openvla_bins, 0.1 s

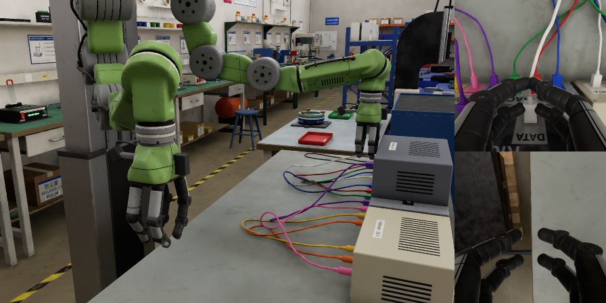R -105 130 681, 1 97 25, 41 -23 88, 18, tips 19 -17 146, 18 17 147, -18 17 147, -18 -17 147. L 409 5 1249, 0 97 23, 45 -20 87, 0, tips 18 3 146, 18 -6 146, -18 -13 146, -18 14 145. Base. Camera 487, -2 -97 -25

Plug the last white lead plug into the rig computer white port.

128 128 128 128 128 128 37 128 128 128 128 128 128 128 128 128 128 128 128 128 128 128 128 128 128 0 128 142 134 128 111 136 128 114 136 128 142 136 128 128 128
